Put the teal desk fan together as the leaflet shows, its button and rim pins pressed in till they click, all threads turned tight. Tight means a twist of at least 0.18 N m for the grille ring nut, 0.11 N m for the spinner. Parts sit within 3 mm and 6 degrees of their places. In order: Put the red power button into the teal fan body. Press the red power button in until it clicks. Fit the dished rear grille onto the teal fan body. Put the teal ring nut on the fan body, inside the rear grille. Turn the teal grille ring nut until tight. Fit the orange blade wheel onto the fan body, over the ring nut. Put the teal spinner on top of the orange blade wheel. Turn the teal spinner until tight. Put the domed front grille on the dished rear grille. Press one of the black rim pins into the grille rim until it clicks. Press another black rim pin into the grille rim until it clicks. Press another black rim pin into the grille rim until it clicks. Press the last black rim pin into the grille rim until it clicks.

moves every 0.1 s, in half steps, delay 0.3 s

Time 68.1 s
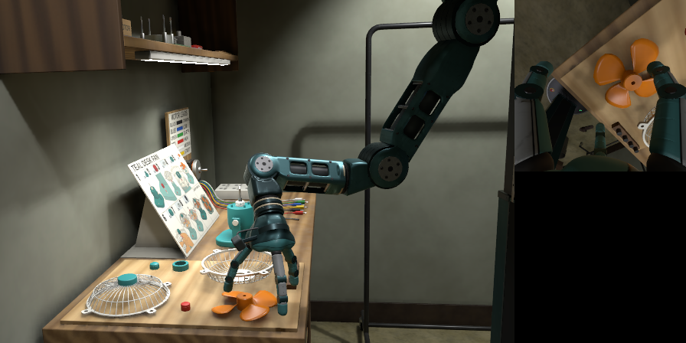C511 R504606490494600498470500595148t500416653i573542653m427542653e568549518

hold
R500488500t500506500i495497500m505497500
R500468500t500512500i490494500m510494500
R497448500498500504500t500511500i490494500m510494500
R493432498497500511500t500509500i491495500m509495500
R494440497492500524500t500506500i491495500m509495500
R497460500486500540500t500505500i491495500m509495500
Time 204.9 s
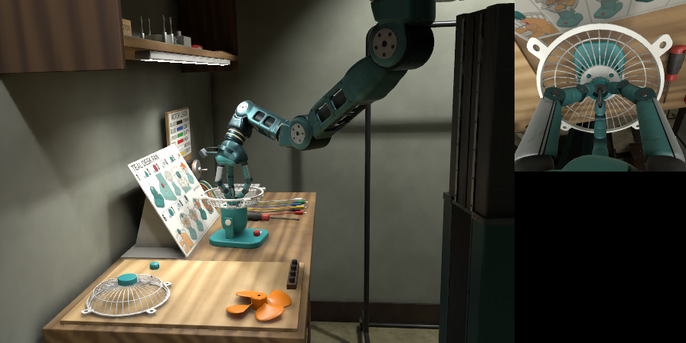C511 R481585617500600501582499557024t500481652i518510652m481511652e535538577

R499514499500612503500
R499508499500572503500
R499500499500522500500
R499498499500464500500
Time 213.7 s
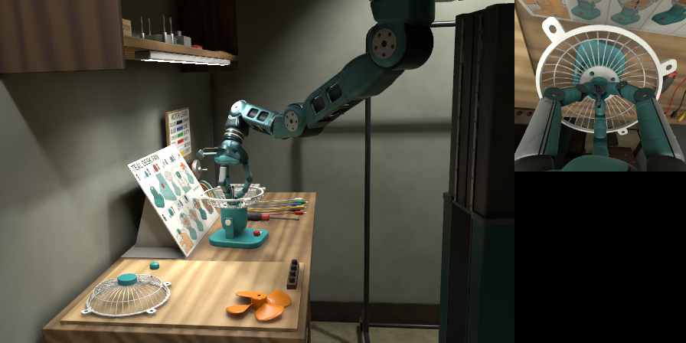C511 R481585618500600501552500585022t500480653i517510652m483510652e532531580

R499512499500620500500i501501502
R497512497501620501500m499501502
R496508498501596501500i502501502
R496498498500548503500m498501502
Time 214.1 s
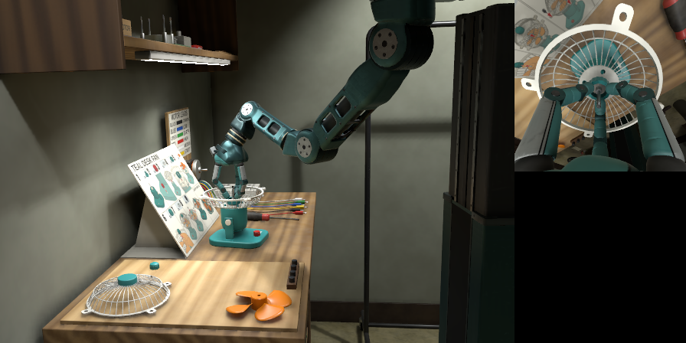C511 R481585618501600500600499507022t500480653i516509652m484509652e538546571

R497494500501492501500
R500494500501436501500
R501496501500400500500i500500499m500500499
R501496501499388501500
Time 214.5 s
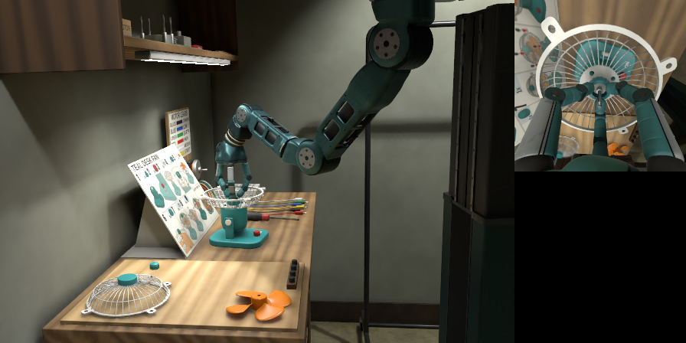C511 R481585618501600499585499447021t500480652i516509653m484509653e538550564

R499498501499384501500
R499500501500384503500
R499500501500384503500
R499500501500388500500
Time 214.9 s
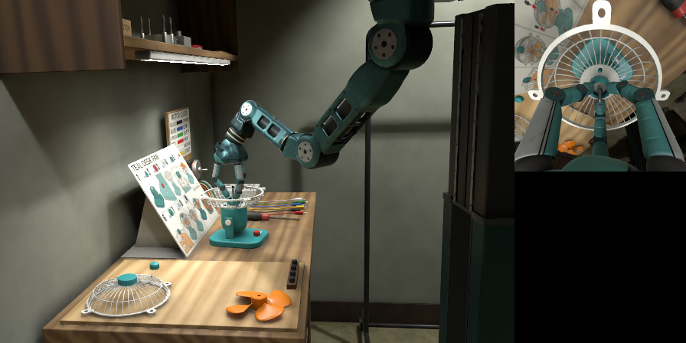C511 R481584617501600500600499507023t500480652i517510653m483510653e538546570

R499502499500408500500
R499512499499452501500
R500518500500504500500
R501514501501558499500
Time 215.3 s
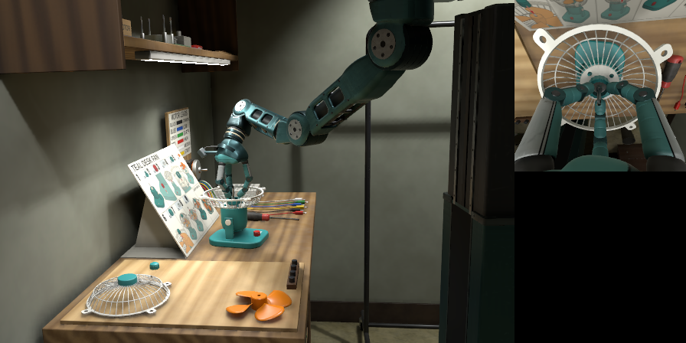C511 R481584618500600500559500581023t500480652i517510652m483510653e532532580

R501514499500596500500
R501514499500612500500
R500514497497618500500
R500514497499620501500
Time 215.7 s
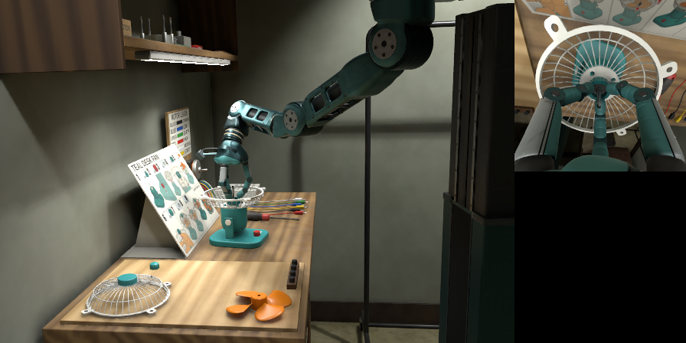C511 R481585618500600501557499582022t500480653i516510652m483510652e532530581

R500512497500620500500i501501502m499501502
R497512497500618500500i502501502
R497512497501604501500m498501502
R496512498503562503500
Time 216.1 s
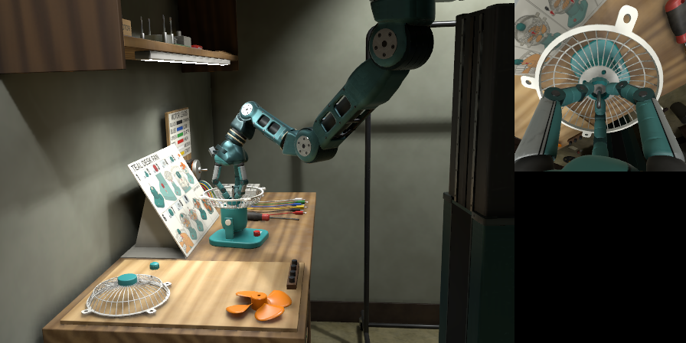C511 R481586618501600500599499511022t500480652i516509651m483510651e538545571

hold
Ri502501502
Ri503502502m497502502
R497510500
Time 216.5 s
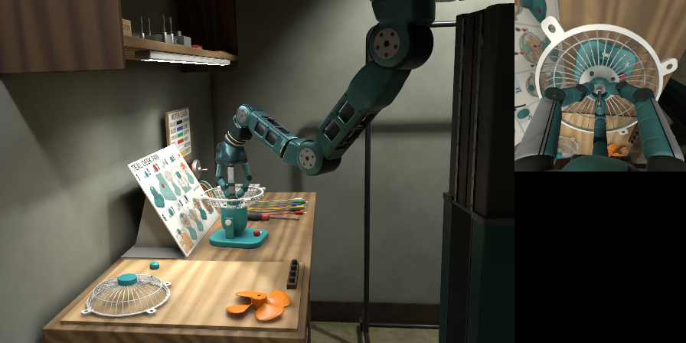C511 R481585618501600500585499447021t500480652i516509652m484509652e538551564

R497500500499500501500
R497492500499484501500
R497492500500442500500m497502501
R500494500500406500500i500500499m500500499
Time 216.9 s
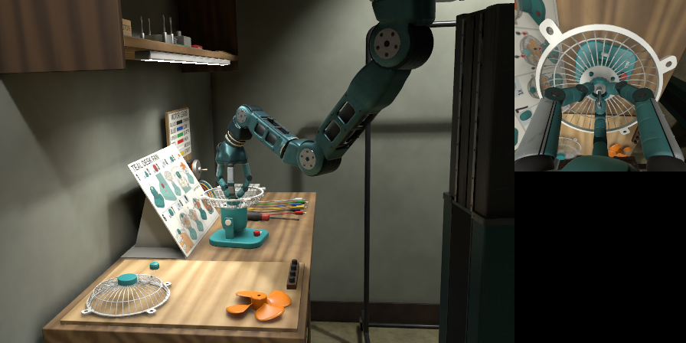C511 R481585618500600500583500445021t500480652i516509652m484509652e538551564

R503496500499388501500i498499499m501499499
R501498501499384501500i498499499
R499500501500384503500
R497500503500386503500
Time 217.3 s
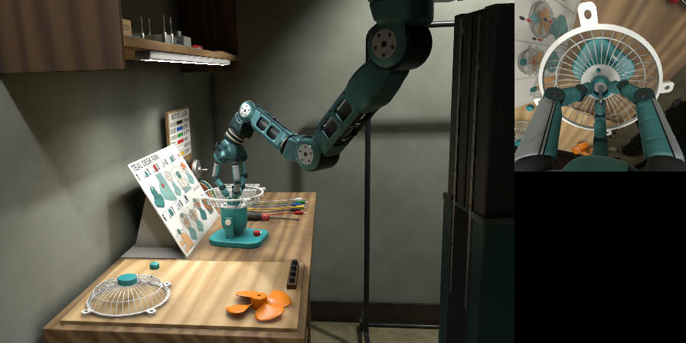C511 R481584617501600500600499492025t500480652i519511653m481511653e539548567

R499500501500388500500
R500502500500400500500
R499510499499442501500
R499516499499492501500
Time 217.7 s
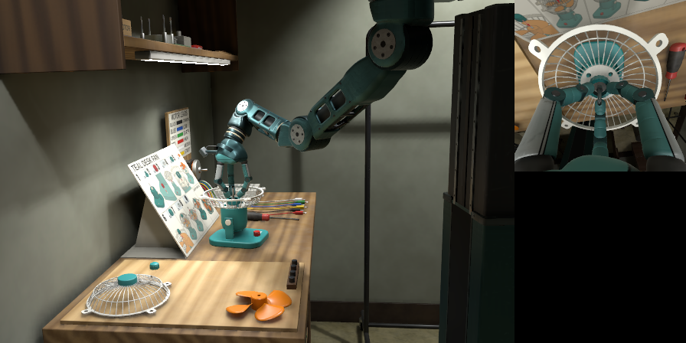C511 R481584618500600500570500571024t500480652i517510653m482510653e535537577

R500514500501548499500
R503514500501590499500
R501514499500610500500
R501514499497618500500
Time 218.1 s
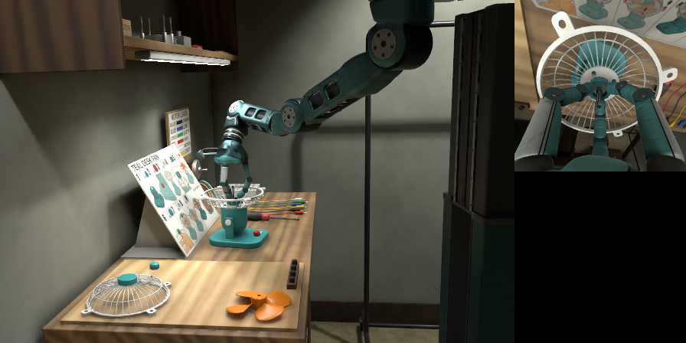C511 R480585618500600500547500588022t500480652i517510652m483510652e530526582

R500512497499620501500i501501500
R500512497500620500500t500499500
R497512497500618500500
R497510497500610500500t500499501
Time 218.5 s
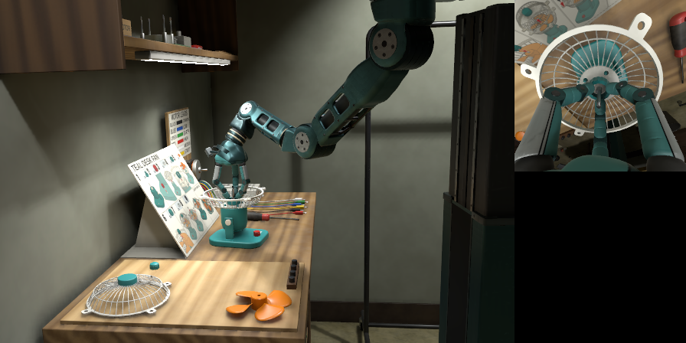C511 R481585618500600500596500527022t500481652i516509652m483510652e537542574

R496500498501570501500i502501501
R497492500501518501500
R499490501501456501500
R501494501500410500500i499500500
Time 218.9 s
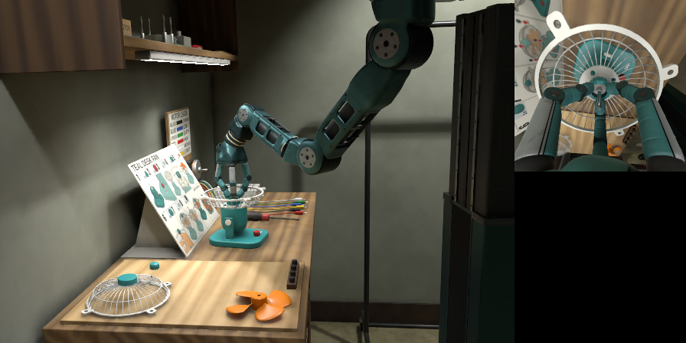C511 R481586617501600499586499449022t500480653i517510652m484509652e539550565

R503498500500390500500
R501498501500384500500
R499500501499384501500
R496500501499384501500
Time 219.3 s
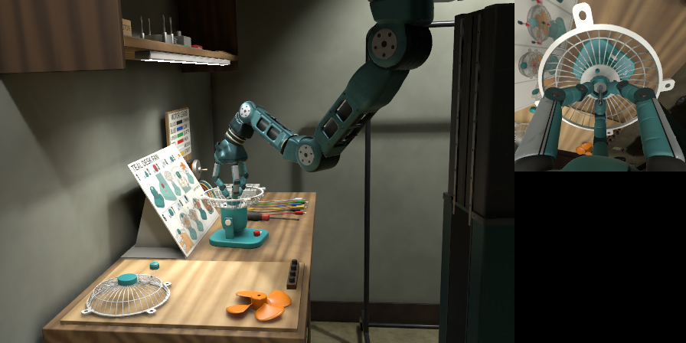C511 R481584617501600500599499487024t500480653i518510653m483510653e539549567

R499500501499386501500
R500500500499394501500
R500508497499434501500
R499516499500482500500
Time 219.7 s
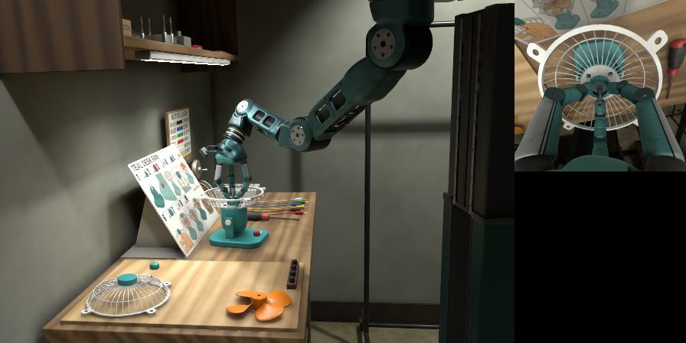C511 R481584618501600500573499569023t500480653i517510653m483510653e535537577

R500516500501538499500
R501512501501584499500
R501512499500608500500
R501512499499616501500
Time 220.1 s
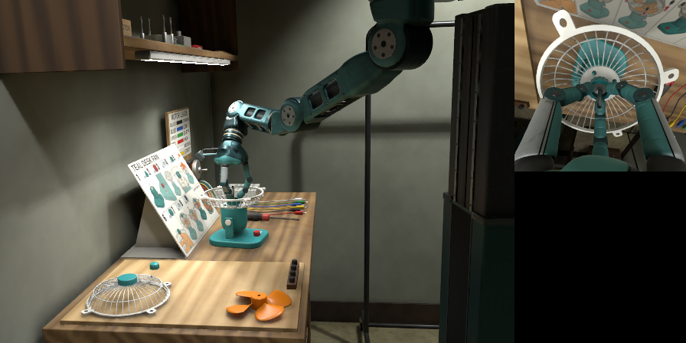C511 R481586618500600500545500589023t500480653i516509652m483510652e529525583

R500512497499620501500i502501501
R500512497500620500500t500501499
R497512497501620501500
R497510497501616501500i503502501
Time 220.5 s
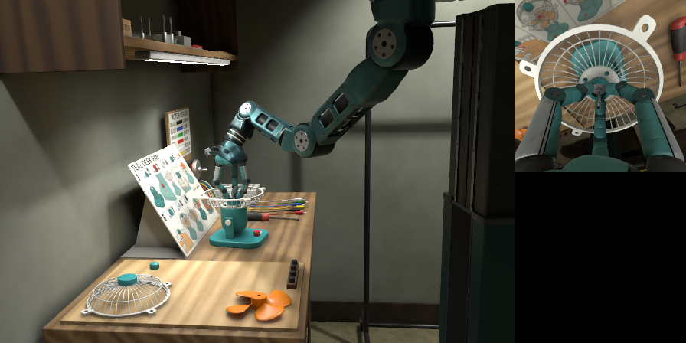C511 R481586618501600500595499531022t500480653i516509652m483510652e537541575

R496502498501578501500i503502502
R497492500501528501500
R499490501500468500500m498501501
R500494500500418500500m499500500
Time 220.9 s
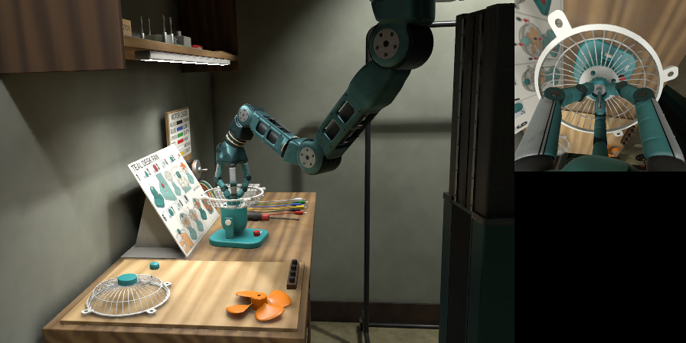C511 R481586618501600499587499450021t500480652i516509652m484509652e539550565

R501496499500392503500i499499499
R501498501500384503500
R500500503500384500500m501500500
R499500501500384500500
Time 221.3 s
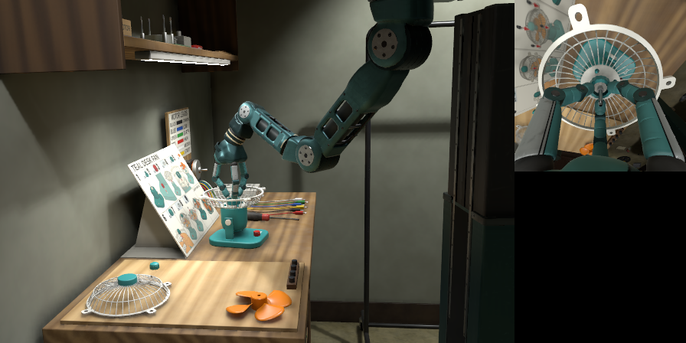C511 R481585617501600500599499483024t500481652i519511654m482510653e539549567

R499500501499384501500
R499500501499390501500
R499506499499424501500
R500516497500472500500
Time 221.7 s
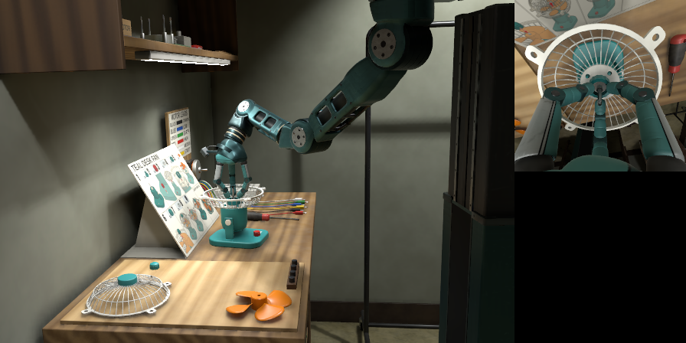C511 R481585618501600500576499566023t500481652i517510653m483510653e535539576

R500516500501528499500
R500512500501578499500
R501512499500606500500
R501512499499616501500t500499501
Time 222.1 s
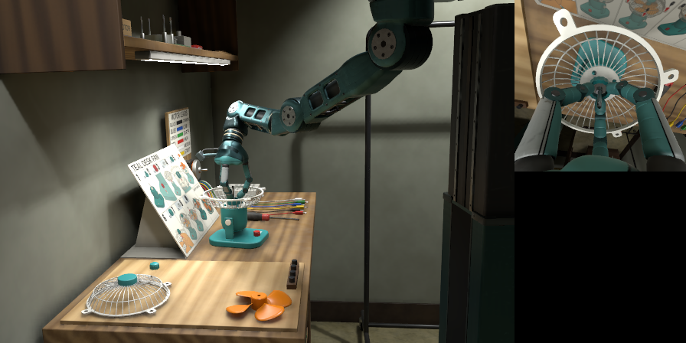C511 R481586618500600500540500592022t500481652i517510652m483510652e529526583

R501512499499620501500m499501501
R500512497500620500500
R499512499500620500500t500498501m498501501
R499512499500618500500i501501501
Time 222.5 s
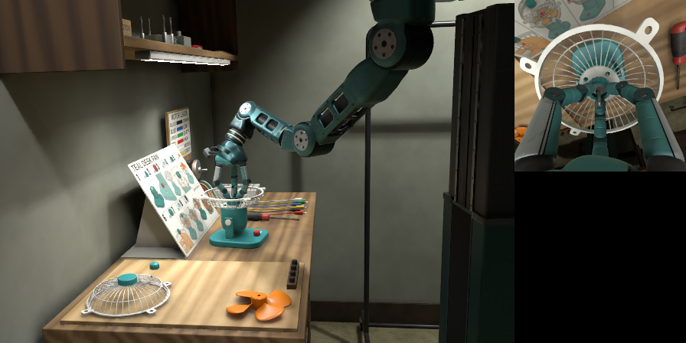C511 R481586618500600500589499545021t500481652i516510652m484509652e536541575

R497512500501588501500
R496512498501542501500
Rt500497502m498501501
Ri502501501
